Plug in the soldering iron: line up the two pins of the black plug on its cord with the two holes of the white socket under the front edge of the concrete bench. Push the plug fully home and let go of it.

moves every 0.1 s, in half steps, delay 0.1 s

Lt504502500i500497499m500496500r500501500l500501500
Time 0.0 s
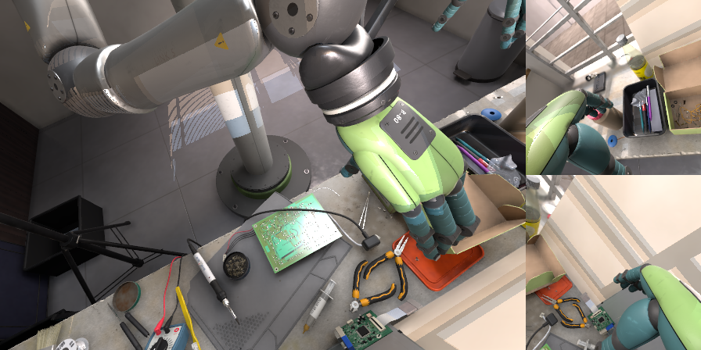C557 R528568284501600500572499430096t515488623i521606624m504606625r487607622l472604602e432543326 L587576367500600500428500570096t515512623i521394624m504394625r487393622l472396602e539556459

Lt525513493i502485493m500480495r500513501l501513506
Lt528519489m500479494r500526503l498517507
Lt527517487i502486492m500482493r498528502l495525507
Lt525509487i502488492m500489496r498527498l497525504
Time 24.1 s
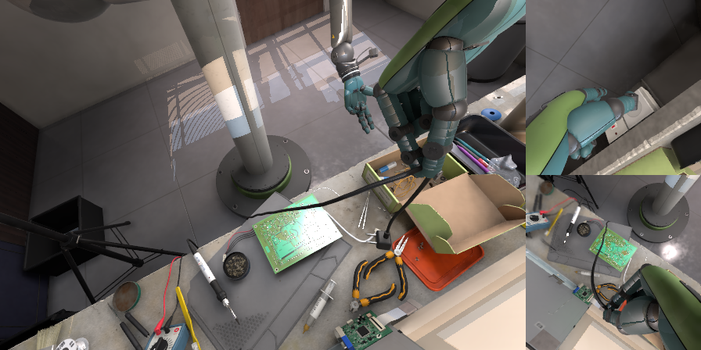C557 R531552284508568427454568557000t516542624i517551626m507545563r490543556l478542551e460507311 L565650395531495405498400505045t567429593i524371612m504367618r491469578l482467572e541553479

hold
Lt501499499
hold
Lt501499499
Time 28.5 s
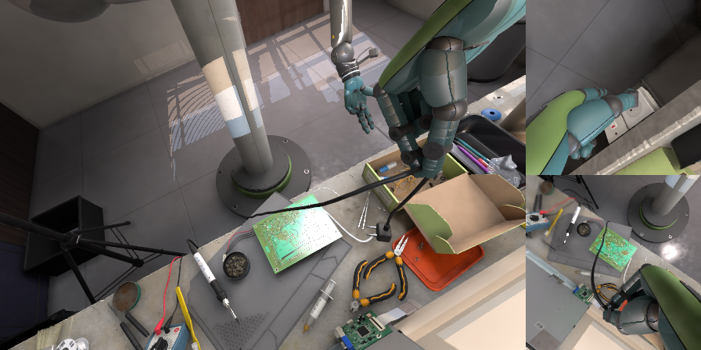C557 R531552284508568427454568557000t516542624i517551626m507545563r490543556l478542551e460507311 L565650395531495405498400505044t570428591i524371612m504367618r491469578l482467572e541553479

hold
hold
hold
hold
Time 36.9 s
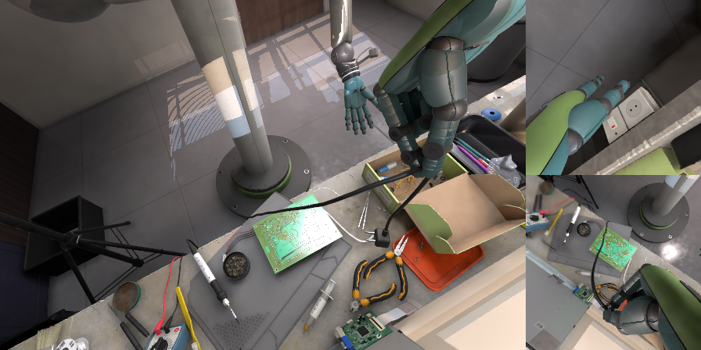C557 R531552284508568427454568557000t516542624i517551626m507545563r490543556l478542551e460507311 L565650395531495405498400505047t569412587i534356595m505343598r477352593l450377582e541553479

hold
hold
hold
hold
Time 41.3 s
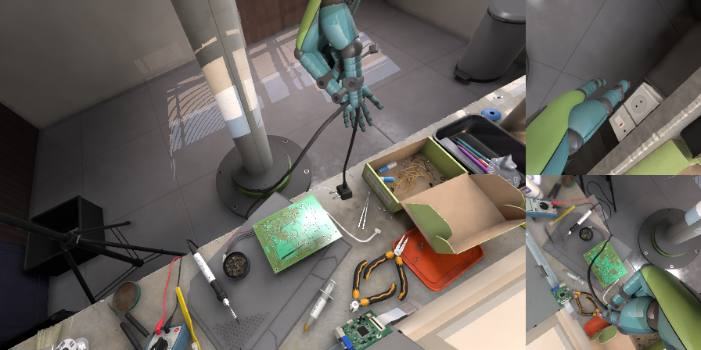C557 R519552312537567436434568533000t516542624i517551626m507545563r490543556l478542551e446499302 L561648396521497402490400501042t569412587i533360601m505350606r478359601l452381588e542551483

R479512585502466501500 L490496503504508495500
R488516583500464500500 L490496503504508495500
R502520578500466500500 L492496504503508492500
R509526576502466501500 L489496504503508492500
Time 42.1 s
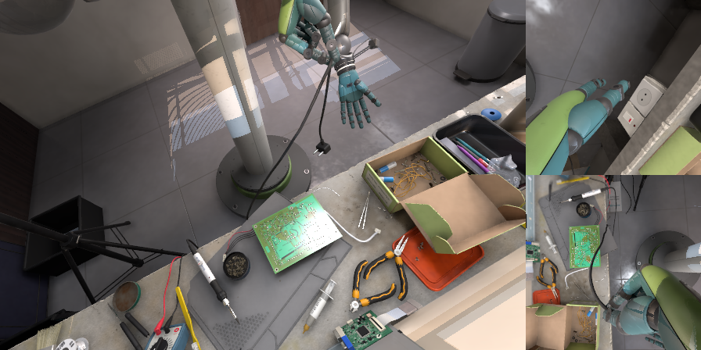C557 R521562347564567464427568496000t516542624i517551626m507545563r490543556l478542551e453506307 L557646397508501400481402498042t569412587i533360601m505350606r478359601l452381588e542550487

R552544559502464501500 L489496504505508494500
R559546557500464500500 L490494503505508494500
R559546554500466500500 L490494503502508494500
R560546553501466498500 L490496503502508494500
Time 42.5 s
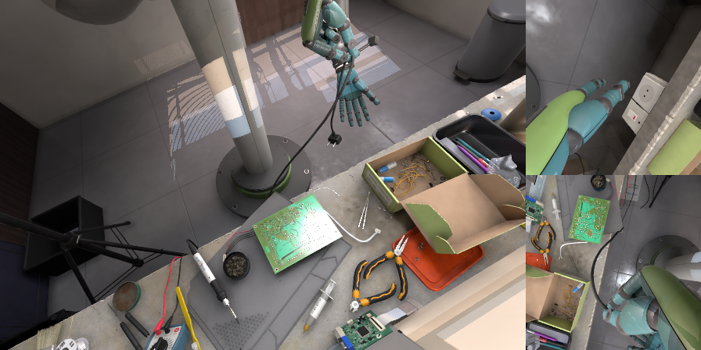C557 R531571359571568479429567479000t516542624i517551626m507545563r490543556l478542551e464510314 L555645398503503400476403496042t569412587i533360601m505350606r478359601l452381588e542549489

R558544549501464498500 L490496503503508492500
R552540544500464500500 L490496503503506492500
R547536540500466500500 L490494503502506494500
R542530534500470500500 L492494501504508495500
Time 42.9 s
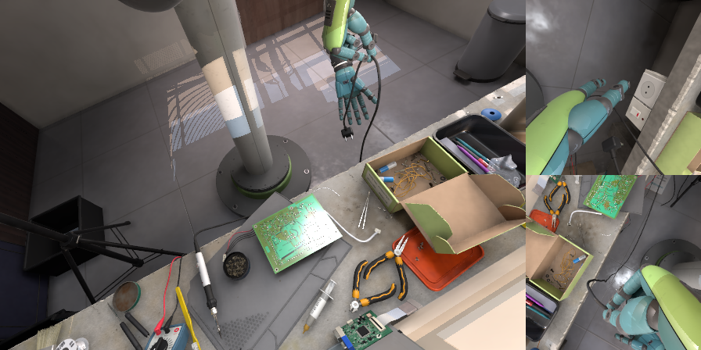C557 R545581372574568501439567459000t516542624i517551626m507545563r490543556l478542551e472512323 L552644398497506400470405495042t569412587i533360601m505350606r478359601l452381588e541549491

R536526529502474501500 L493496502504506495500
R529522525502478501500 L493498502501504496500
R522518520501482498500 L494498501501504496500
R517514514501484498500 L496498502502504497500
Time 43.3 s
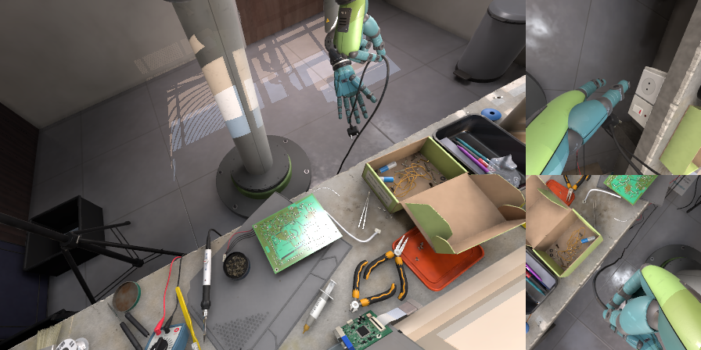C557 R553587378572568515447567448000t516542624i517551626m507545563r490543556l478542551e477514328 L550643399493507401467406495042t569412587i533360601m505350606r478359601l452381588e540548493

R514508508500488500500 L496498502501504498500
R508504506500492500500
hold
R500500500
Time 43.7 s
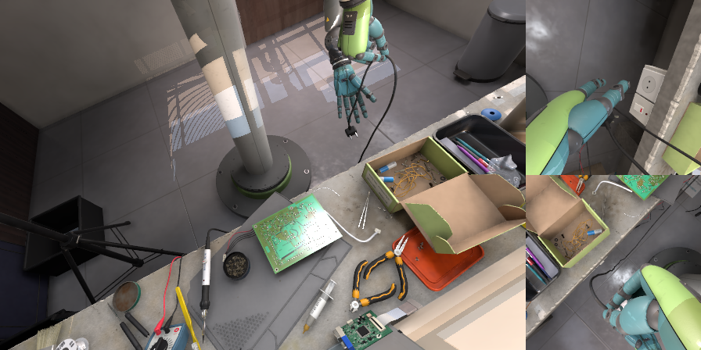C557 R555589380571567521452568445000t516542624i517551626m507545563r490543556l478542551e479514330 L550643399491508401466406495042t569412587i533360601m505350606r478359601l452381588e541548494

hold
hold
hold
hold
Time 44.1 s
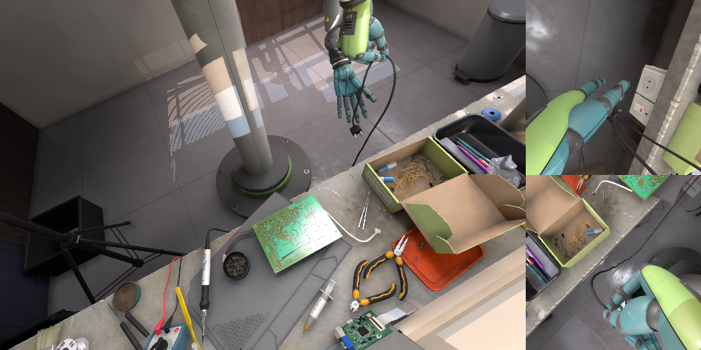C557 R555589380571567521452568445000t516542624i517551626m507545563r490543556l478542551e479514330 L550643399491508401466406495042t569412587i533360601m505350606r478359601l452381588e541548494

hold
hold
hold
hold
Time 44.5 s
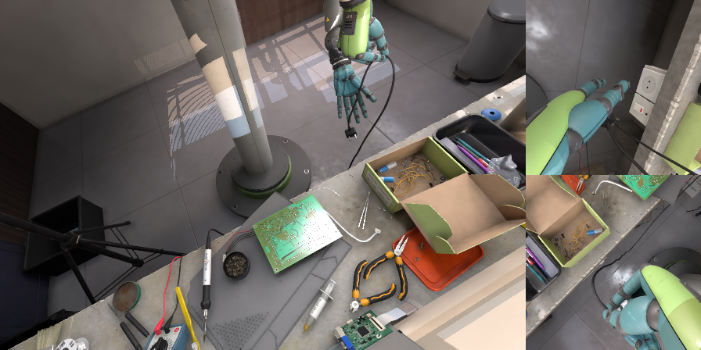C557 R555589380571567520452568445000t516542624i517551626m507545563r490543556l478542551e479514330 L550643399491508401466406495042t569412587i533360601m505350606r478359601l452381588e541548494

hold
hold
hold
hold
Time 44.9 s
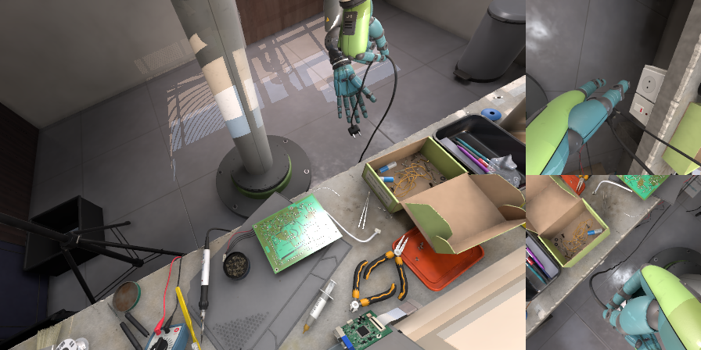C557 R555589380571567520452568445000t516542624i517551626m507545563r490543556l478542551e479514330 L550643399491508401466406495042t569412587i533360601m505350606r478359601l452381588e541548494

R500500500
hold
hold
hold
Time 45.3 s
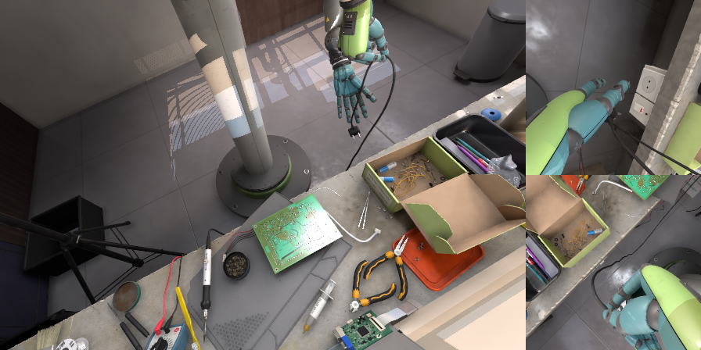C557 R555589380571567520452568445000t516542624i517551626m507545563r490543556l478542551e479514330 L550643399491508401466406495042t569412587i533360601m505350606r478359601l452381588e541548494

hold
hold
hold
hold
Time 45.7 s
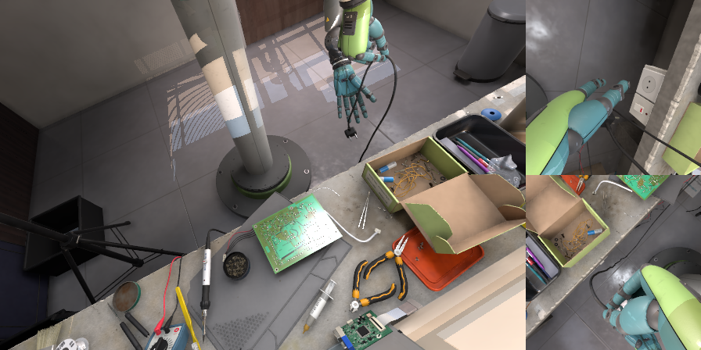C557 R555589380571567520452568445000t516542624i517551626m507545563r490543556l478542551e479514330 L549643399491508401466406495042t569412587i533360601m505350606r478359601l452381588e541548494

hold
hold
hold
hold
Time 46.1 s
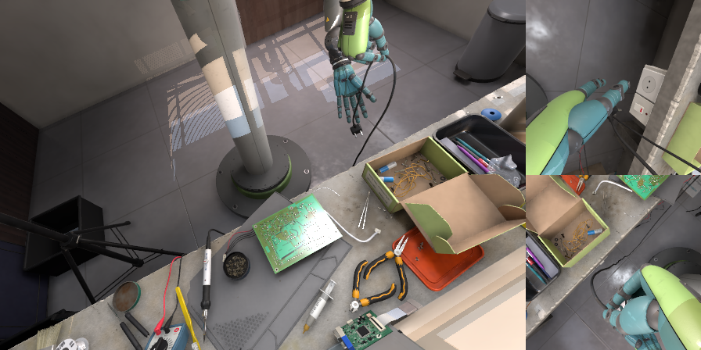C557 R555589380571567520452568445000t516542624i517551626m507545563r490543556l478542551e479514330 L549643399491508401466406495042t569412587i533360601m505350606r478359601l452381588e541548494

hold
hold
hold
hold
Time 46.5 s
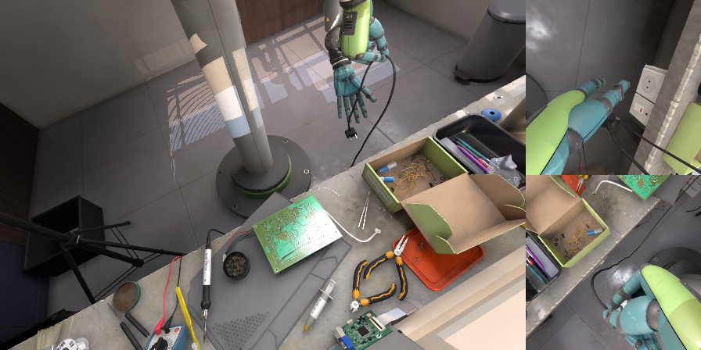C557 R555589380571567520452568445000t516542624i517551626m507545563r490543556l478542551e479514330 L550643399491508401466406495042t569412587i533360601m505350606r478359601l452381588e541548494

hold
hold
hold
hold
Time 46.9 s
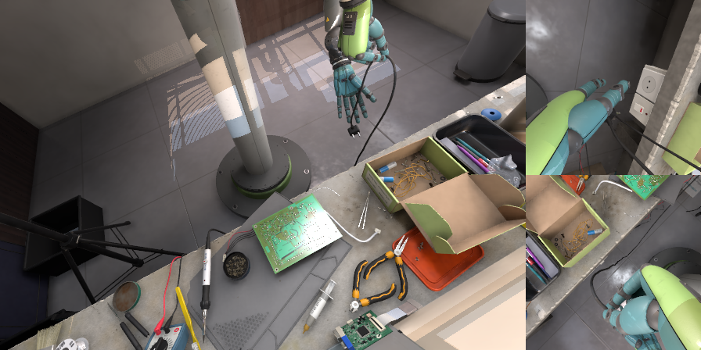C557 R555589380571567520452568445000t516542624i517551626m507545563r490543556l478542551e479514330 L550643399491508401466406495042t569412587i533360601m505350606r478359601l452381588e541548494

hold
hold
hold
hold
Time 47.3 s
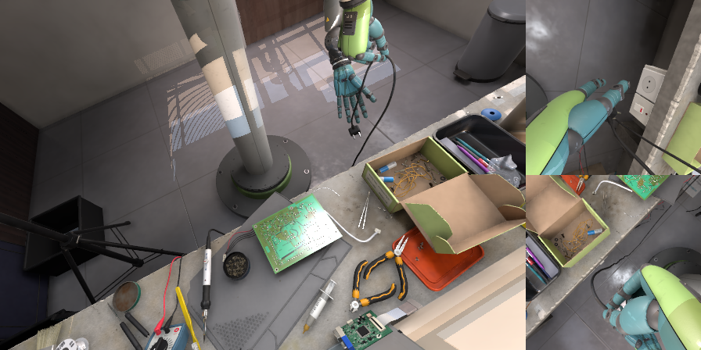C557 R555589380571567520452568445000t516542624i517551626m507545563r490543556l478542551e479514330 L550643399491508401466406495042t569412587i533360601m505350606r478359601l452381588e541548494

hold
hold
hold
hold
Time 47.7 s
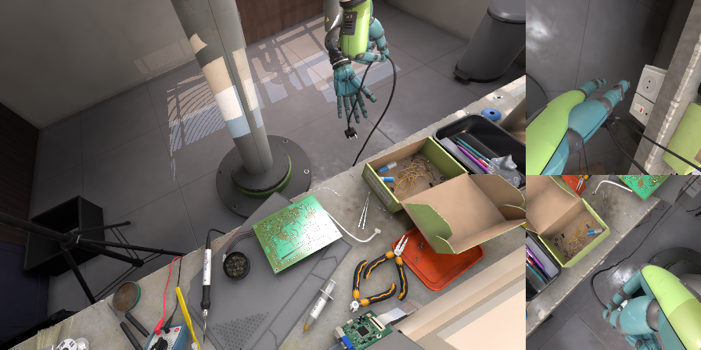C557 R555589380571567520452568445000t516542624i517551626m507545563r490543556l478542551e479514330 L550643399491508401466406495042t569412587i533360601m505350606r478359601l452381588e541548494

hold
hold
hold
hold
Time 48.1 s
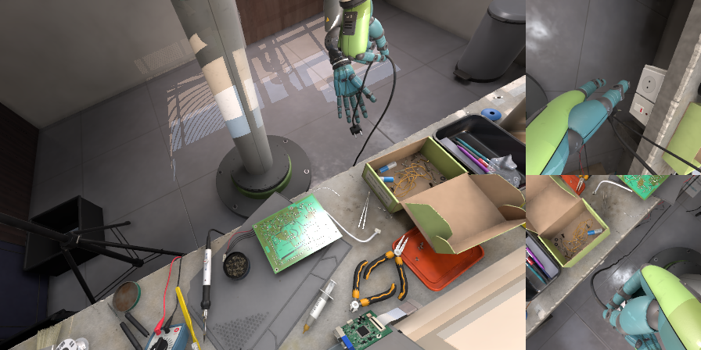C557 R555589380571567520452568445000t516542624i517551626m507545563r490543556l478542551e479514330 L550643399491508401466406495042t569412587i533360601m505350606r478359601l452381588e541548494

hold
hold
hold
hold
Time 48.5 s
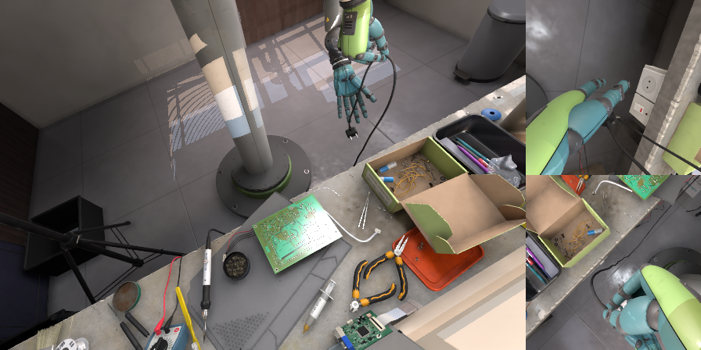C557 R555589380571567520452568445000t516542624i517551626m507545563r490543556l478542551e479514330 L550643399491508401466406495042t569412587i533360601m505350606r478359601l452381588e541548494

hold
hold
hold
hold
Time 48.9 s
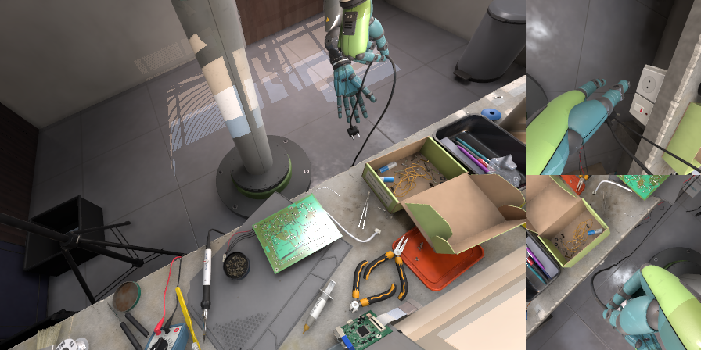C557 R555589380571567520452568445000t516542624i517551626m507545563r490543556l478542551e479514330 L550643399491508401466406495042t569412587i533360601m505350606r478359601l452381588e541548494

hold
hold
hold
hold
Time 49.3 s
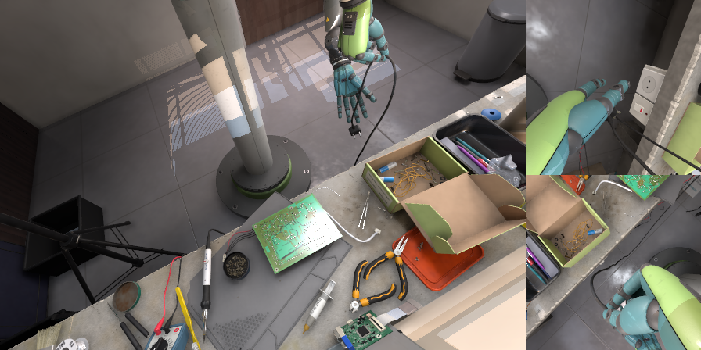C557 R555589380571567520452568445000t516542624i517551626m507545563r490543556l478542551e479514330 L550643399491508401466406495042t569412587i533360601m505350606r478359601l452381588e541548494

hold
hold
hold
hold
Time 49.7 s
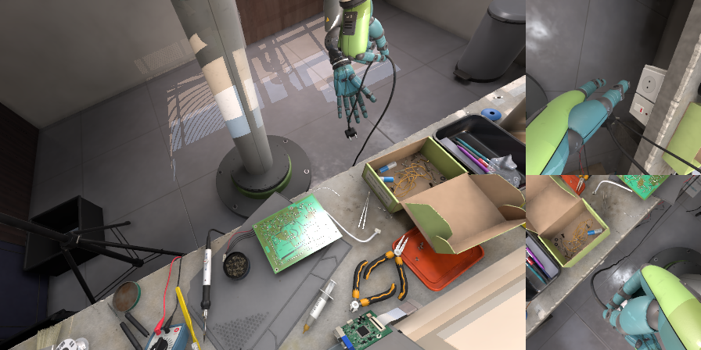C557 R555589380571567520452568445000t516542624i517551626m507545563r490543556l478542551e479514330 L550643399491508401466406495042t569412587i533360601m505350606r478359601l452381588e541548494

hold
hold
hold
hold
